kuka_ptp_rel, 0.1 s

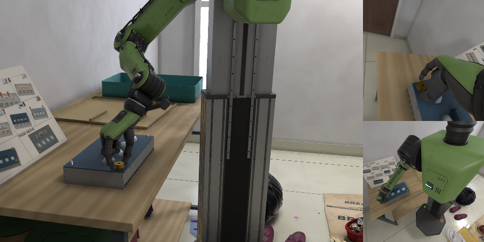R joints -27 42 109 -71 86, 314 -441 69, 0 0 -100, 47 -88 0, 15, tips 5 26 124, 25 68 125, 6 45 69, -10 42 62. Torso joints 843. Base. Camera 1254 -411 461, -95 14 -28, 14 99 2

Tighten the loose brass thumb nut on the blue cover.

GRIP(4.1)
SET_thumb({thumb_x 1.4, thumb_y 2.4, thumb_z -0.4})
SET_index({index_x -0.6, index_y -2.4, index_z -0.5})
